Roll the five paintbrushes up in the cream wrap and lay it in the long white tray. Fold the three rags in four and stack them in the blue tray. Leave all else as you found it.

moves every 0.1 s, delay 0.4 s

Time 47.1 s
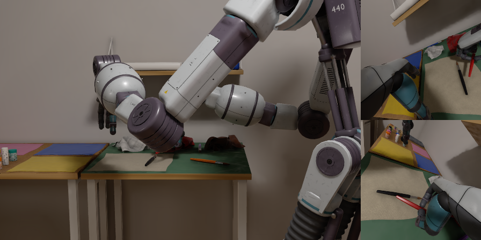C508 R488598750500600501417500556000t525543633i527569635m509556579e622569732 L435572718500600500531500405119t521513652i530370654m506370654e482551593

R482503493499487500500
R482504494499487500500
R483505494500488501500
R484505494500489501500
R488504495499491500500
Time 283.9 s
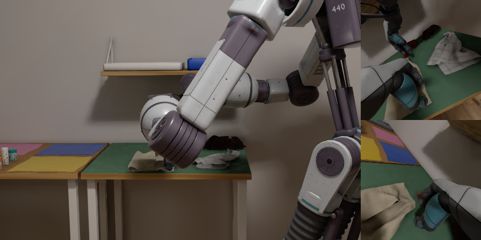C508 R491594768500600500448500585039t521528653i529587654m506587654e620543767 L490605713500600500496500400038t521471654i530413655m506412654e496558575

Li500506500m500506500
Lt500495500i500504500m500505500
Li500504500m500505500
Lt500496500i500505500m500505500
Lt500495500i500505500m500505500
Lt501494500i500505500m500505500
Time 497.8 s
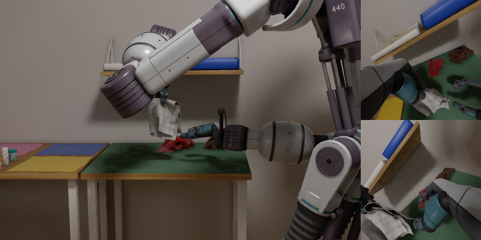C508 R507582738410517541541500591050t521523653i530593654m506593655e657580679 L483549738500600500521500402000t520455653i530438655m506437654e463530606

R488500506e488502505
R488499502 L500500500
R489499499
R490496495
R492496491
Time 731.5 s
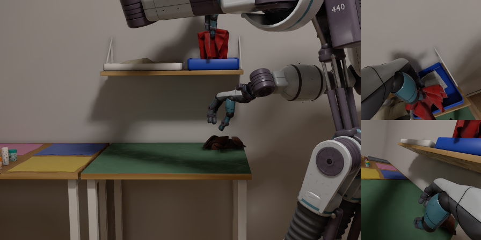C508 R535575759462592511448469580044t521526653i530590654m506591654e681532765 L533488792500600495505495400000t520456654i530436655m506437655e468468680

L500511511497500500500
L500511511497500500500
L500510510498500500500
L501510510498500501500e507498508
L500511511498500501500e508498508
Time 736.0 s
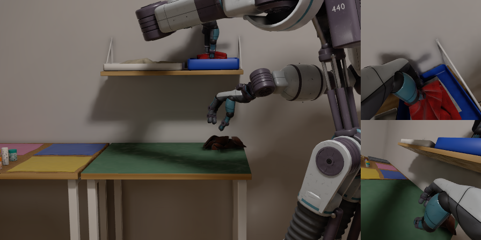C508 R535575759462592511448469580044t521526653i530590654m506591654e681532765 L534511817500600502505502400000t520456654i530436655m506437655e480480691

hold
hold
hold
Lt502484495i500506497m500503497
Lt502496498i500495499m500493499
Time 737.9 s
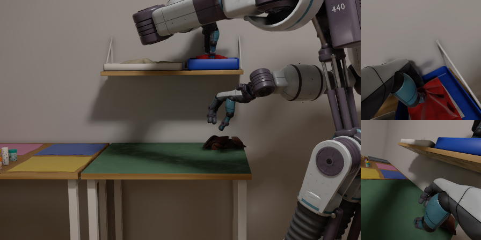C508 R535575759462592511448469580044t521526653i530590654m506591654e681532765 L534511818501599510505510401018t521461653i530423655m506423654e478482688

hold
L500496500
L500493500501500501500
L500489501502500501500
L500486501503500500500
L500483500
L499483498
L499483497
L498484496e496489498
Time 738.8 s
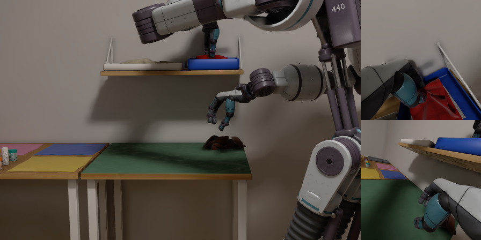C508 R535575759462592511448469580044t521526653i530590654m506591654e681532765 L534508819500599512505512401018t521461653i530423655m506423654e478481688

L498487494
L497489493499500500500
L496489492498500500500
L495489491498500500500
L495491489498500500500
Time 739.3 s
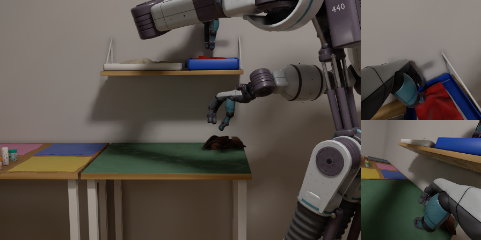C508 R535575759462592511448469580044t521526653i530590654m506591654e681532765 L534499818500599514505514401018t521461653i530423655m506423654e477477688

L494492487498500500500
L494492486498500500500
L492493485498500500500
L492494484498500500500
L492496483498500500500
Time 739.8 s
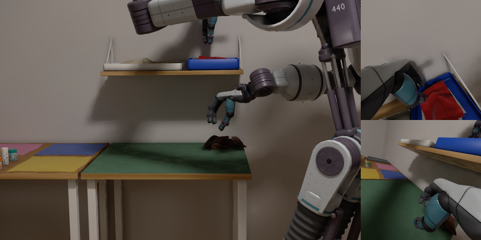C508 R535575759462592511448469580044t521526653i530590654m506591654e681532765 L532494813500599511505511401018t521461653i530423655m506423654e474473686

L493498486e492495490
L496499490
L498499495499500500500
hold
hold
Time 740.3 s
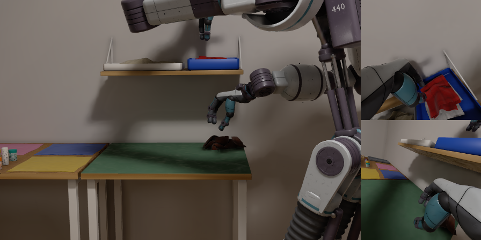C508 R535575759462592511448469580044t521526653i530590654m506591654e682532765 L527490804500600508505508400018t521461653i530423655m506423654e469472680

hold
L502503500499500500500
L505508500
L509514502498501500500
L511517502497501500500
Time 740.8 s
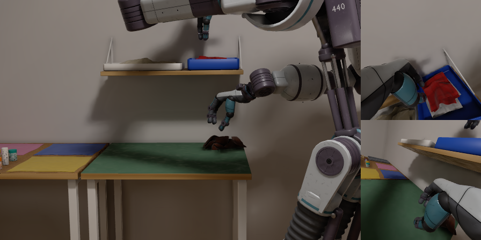C508 R536575759462592511448469580044t521526653i530590654m506591654e681532765 L526490802500600507505507400018t521461653i530423655m506423654e467471678

L511519502496500500500
L511521502497500500500
L509522501498500500500
L507520500498500500500
L505515500
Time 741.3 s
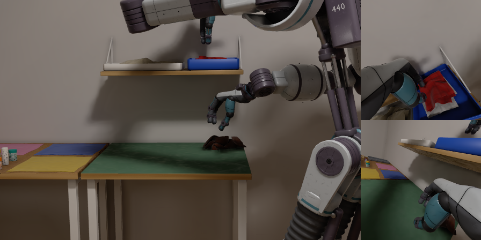C508 R535575759462592511448469580044t521526653i530590654m506591654e681532765 L530495802500600504504504400018t521461653i530423655m506423654e469473680

L503511500
L502507499
hold
hold
hold
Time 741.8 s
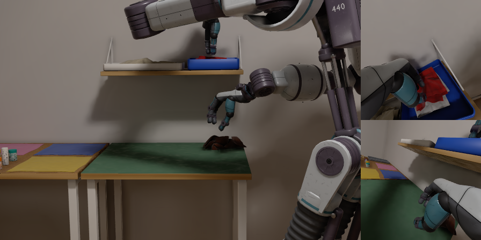C508 R535575759462592511448469580044t521526653i530590654m506591654e681532765 L534506802500600500504500400018t521461653i530423655m506423654e472478683

hold
L500502501
L500504501e499499499
L500505500
L499505500
L500506500
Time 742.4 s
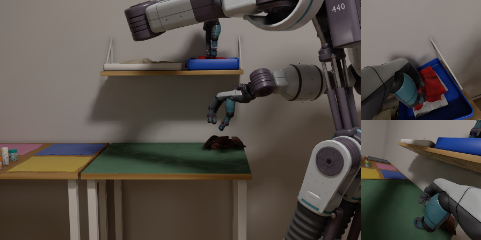C508 R535575759462592511448469580044t521526653i530590654m506591654e681532765 L535507802500600500504500400018t521461653i530423655m506423654e472479682

L500506500
L500505500
L500506500
L500506500500499500500
L499506500
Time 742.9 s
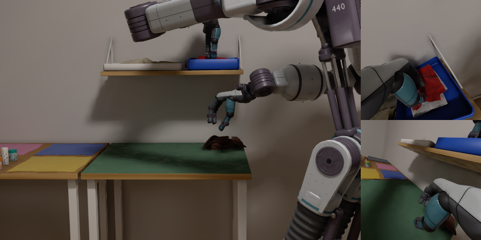C508 R535575759462592511448469580044t521526653i530590654m506591654e681532765 L535510802500600500504500400018t521461653i530423655m506423654e472480682

L500506500
L500506500
L500504500
L500502500
L500501500
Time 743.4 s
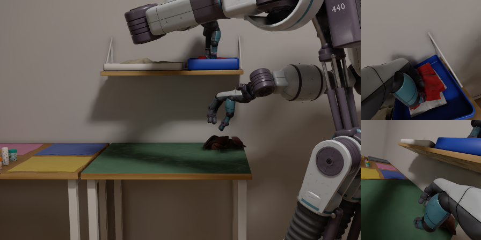C508 R535575759462592511448469580044t521526653i530590654m506591654e681532765 L535513802500600500505500400018t521461653i530423655m506423654e472482682

hold
hold
L500497500
L500494499t500501500
L500489499501500500500
L500487500
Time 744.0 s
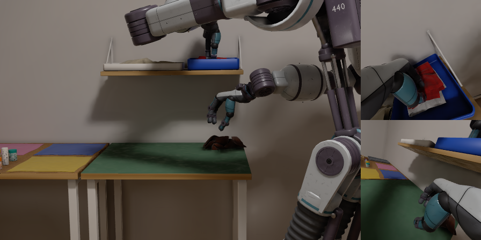C508 R535575759462592511448469580044t521526653i530590654m506591654e681532765 L535515802500600500505500400018t521461653i530423655m506423654e472483682

L499486500
L498486501
L496486503
L495488505e499489502
L494491504
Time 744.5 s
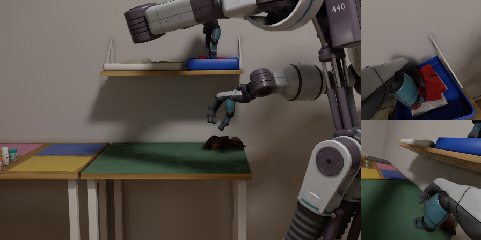C508 R535575759462592511448469580044t521526653i530590654m506591654e681532765 L535510802500600501505501400018t521462653i530423655m506423654e472481682

L495494503
L498496502
L500498501
hold
hold
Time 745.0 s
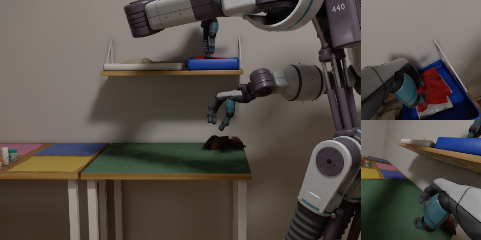C508 R536575759462592511448469580044t521526653i530590654m506591654e681532765 L532504803500600500505500400018t521462653i530423655m506423654e472476683

L498500501t500503500i500496499m500496500
L497499502t500507500i500493499m500493500
L496499503t500510500i500490500m500490500
L496499504500501500500t500511500i500489500m500489500
L495499505t500512500i500489500m500488500
L495499505t500512500i500488500m500488500
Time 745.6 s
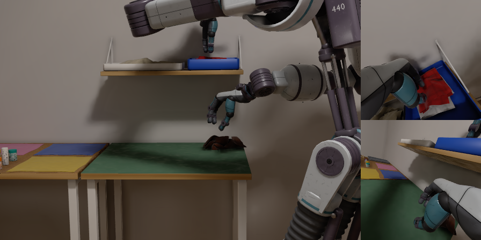C508 R535575759462592511448469580044t521526653i530590654m506591654e681532765 L531503804500600500505500400021t521463653i530421654m506421654e472476683

L495500504t500512500i500488500m500489500
L496500503t500509500i500491500m500491500
L497500503m500495500
L497500503
L496502502
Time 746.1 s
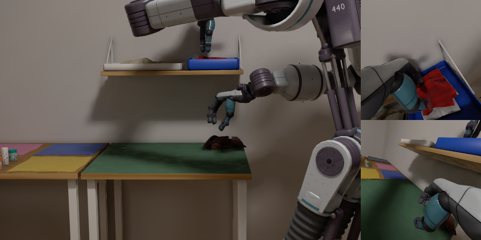C508 R535575759462592511448469580044t521526653i530590654m506591654e681532765 L529503807500600500504500400056t521480653i530404654m506403654e472476683

L496503502
L497505502
L498505502
L499505501
L499504501
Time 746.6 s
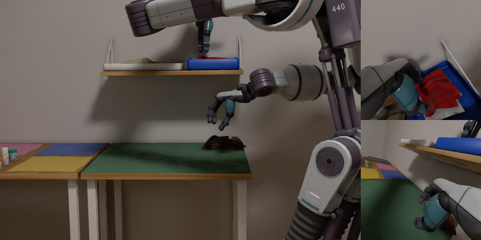C508 R536575759462592511448469580044t521526653i530590654m506591654e681532765 L527503808500600500504500400069t521487653i530397654m506397654e472476684

hold
hold
hold
hold
hold
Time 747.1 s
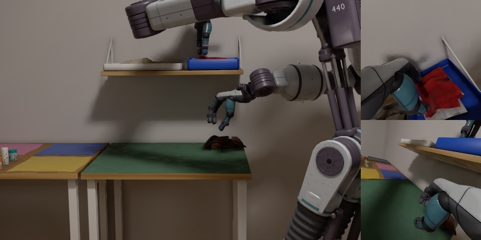C508 R535575759462592511448469580044t521526653i530590654m506591654e681532765 L526506809500600500504500400069t521487653i530397654m506397654e473477684

L500501500499500500500
L500501501497500500500
L501502502494500501500
L501504503492500501500
L501505503491500500500
L500506503492499500500
L500506502495499501500
L500506501498500501500
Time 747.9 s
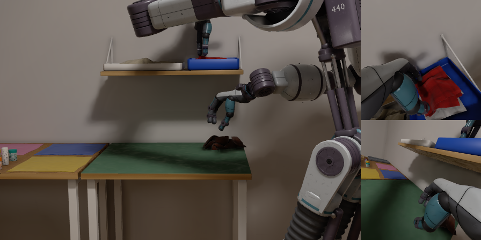C508 R535575759462592511448469580044t521526653i530590654m506591654e681532765 L526506809499600494504494400069t521487653i530397654m506397654e474476686

L500505500
L499505500
L500504501
L500503503
L500502504
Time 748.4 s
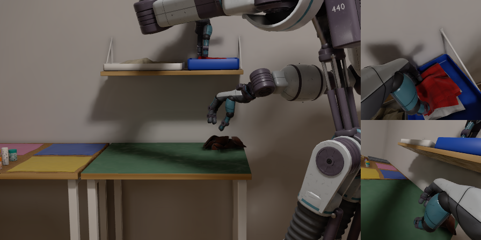C508 R536575759462592511448469580044t521526653i530590654m506591654e681532765 L526509810499599484505484401069t521487653i530397654m506397654e479474691

L500502504
L500502505
L500501506
L501501506
L501500505
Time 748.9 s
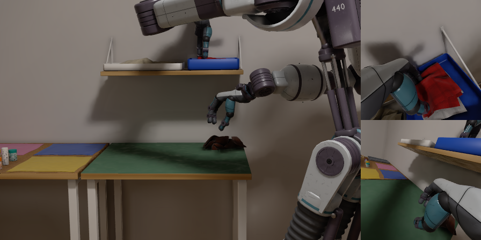C508 R535575759462592511448469580044t521526653i530590654m506591654e681532765 L526511811499599484505484401069t521487653i530397654m506397654e479475691

L500500505
L499500505
L500501504
L500501503
L500500503e501496501
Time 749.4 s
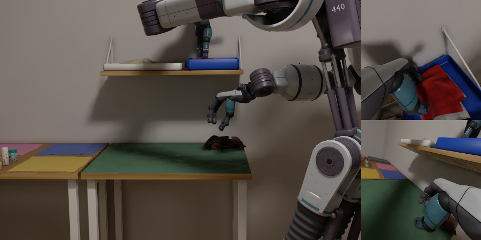C508 R535575759462592511448469580044t521526653i530590654m506591654e681532765 L527512814499599484505484401069t521487653i530397654m506397654e481475693

hold
hold
hold
hold
L500496500
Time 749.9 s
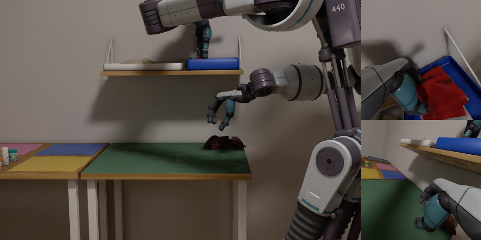C508 R535575759462592511448469580044t521526653i530590654m506591654e681532765 L526512816499599484505484401069t521487653i530397654m506397654e483474694

L501492499501500499500
L501487499502500499500
L500484498503500499500
L500482497504500500500
L499482494504500500500
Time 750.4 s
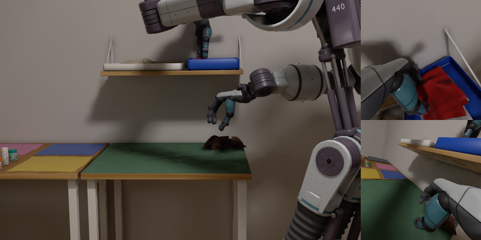C508 R535575759462592511448469580044t521526653i530590654m506591654e681532765 L526511816499599484505485401069t521487653i530397654m506397654e483473694

L498483491505500500500
L497484488505500500500
L497486486504500500500
L498486486504500499500e487496486
L498488486503500499500
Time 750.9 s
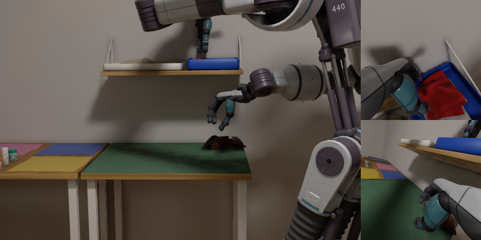C508 R536575759462592511448469580044t521526653i530590654m506591654e681532765 L526502814500600491505491400069t521487653i530397654m506397654e480471692

L497488486503500500500
L496490485503500500500
L497490484503500500500
L496491483503500500500
L496492483503500499500
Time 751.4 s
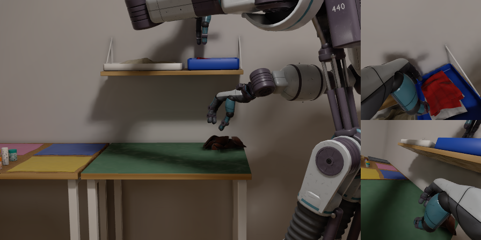C508 R535575759462592511448469580044t521526653i530590654m506591654e682532765 L525494807500600500505500400069t521487653i530397654m506397654e472470684

L497495486502500499500
L498497490501500500500
L499498496
L500499499
hold
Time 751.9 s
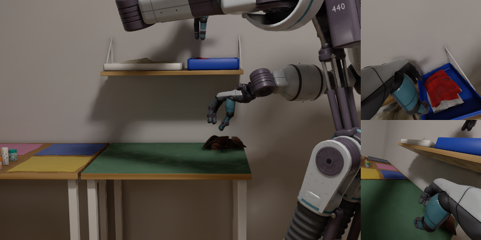C508 R535575759462592511448469580044t521526653i530590654m506591654e682532765 L523489798501600506505506400069t521487653i530397654m506397654e466471676

hold
R500501500500499499500t500499500i500501500 L499499491500499500500t500497500i500502500m500502500
R500502500500498498500 L498498481500496500500t500493500i500506500m500505500
R500503500501496498500 L496498471501494499500t500490500i500509500m500508500
R501504500502495497500 L495498464501493499500t500488500i500511500m500510500e484500475
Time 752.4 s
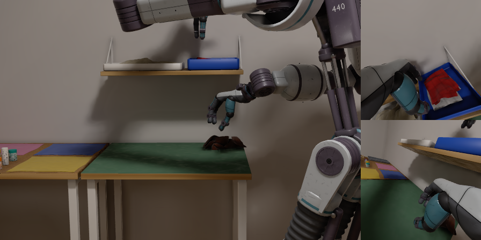C508 R536575759462592511448469580044t521526653i530590654m506591654e682532765 L522489797500600507505507400069t521487653i530397654m506397654e464471674

R501505501502494497500 L493499459500491499500t500490500i500511500m500511500e483498472
R501504501502494497500 L491499459500491499500t500502500i500500501m500500501
R501504502502494497500 L490499460499491499500t501497500i500502500m500501500
R500505502502493497500 L489500461499491499500t500501500i500501500m500501500
R500506502502493497500 L488500463499491500500t500496500i500506500m500506500
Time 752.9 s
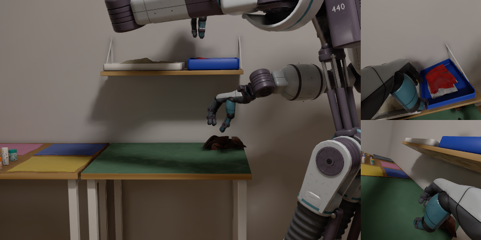C508 R536577759465593510442470576045t521525653i530591654m506591654e682531766 L520488783501600508515508401048t521476653i530407654m506406654e459472666

R501505502502494497500 L486501465500491499500t500496500m500505500
R501505503502494497500 L485501467500494498500t500498500i500501500m500501500e489502467
R500506503502494497500 L483503468501497497500t501491499i500505499m500503499e489504461
R499505503502494497500 L479505468502499496500t500499500i500501500m500502500
R500505503502494497500 L474510467502500495500t500498500i500502500m500501500
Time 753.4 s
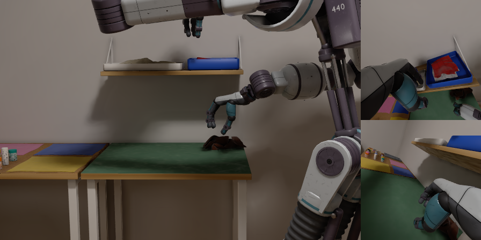C508 R536580760470595510431471567045t521525653i530591654m506591654e683527769 L514487762500600509532509406041t521473653i530413655m506411655e451473650

R500505503502494497500 L471513467503500494500t499502500i500499500m500501500
R500506503502494497500 L469515468503500495500i500499500
R500505503502493497500 L468518470503501495500e499512439
R500504504502493497500 L466520472503501495500e502509439
R500506503502494497500 L466522474503500495500e506509443
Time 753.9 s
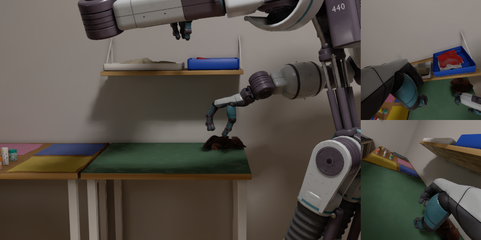C508 R537583762474596510423473557045t521525653i530591654m506591654e683523771 L502490744507599514537510407033t522468653i530416655m506414654e445478627

R499506504502494497500 L467522477503500495500
R499505504502494497500 L469523481503501495500
R500506504501493498500 L471525485503501495500
R500506505501493498500 L475524489503500493500
R500505507502493498500 L478523493503501492500
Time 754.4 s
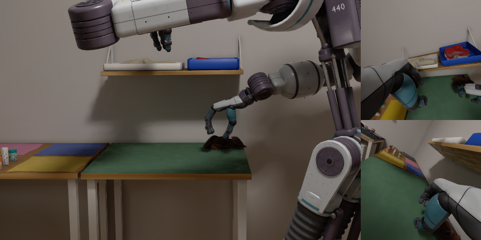C508 R537586763478597511415475546045t521525653i530591654m506591654e682520774 L484501729516597519537512408034t521469653i530415655m506415654e444485594

R500506506501493498500 L479524496503502490500
R500506506501494498500 L478525496503502488500
R499506507501494498500 L479527497503502488500
R499506507501493498500 L480529497504502488500
R499506508502493498500 L481530497504502487500e505511494
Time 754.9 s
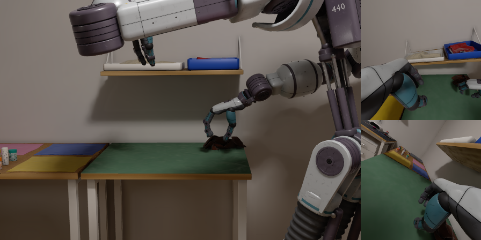C508 R537589766481597512408478534045t521525653i530591654m506591654e682516776 L471514723529593524536512408034t521469653i530415655m506415654e449489574

R499506508502493498500 L481531497503502487500
R500506508501493498500 L482532498503502487500
R499505509501493498500 L483534498503502488500
R499506509501493497500 L484536498503502488500
R499506510502494498500 L485537499503502487500
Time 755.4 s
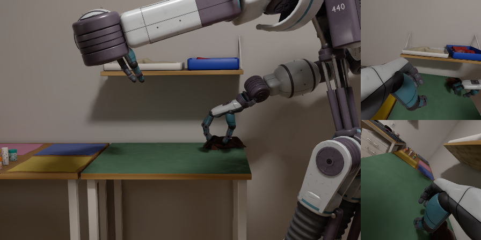C508 R536592770483598512404481521045t521525653i530591654m506591654e680513779 L461529722551581527535509407034t521469653i530415655m506415654e452495569

R499506510502494498500 L486539499503502487500
R499506510501493498500 L487539499503502488500
R498505510501493498500e491488508 L489538500503502489500e509527518
R500506509501494498500 L491537500502502489500e508524520
R499504508501496498500 L493530500502502491500
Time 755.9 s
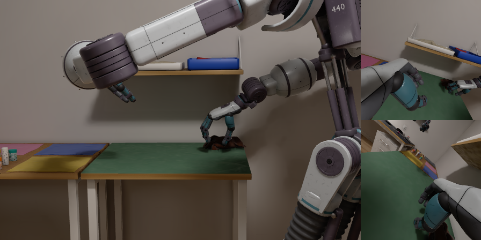C508 R536596775486598513402485508045t521525653i530591654m506591654e678509782 L453547721571565528532506406034t521469653i530415655m506415654e456508572

R500503505500497499500 L495522500501501494500
R500501502500498500500 L498511500500500497500
L500503500500500499500
hold
hold
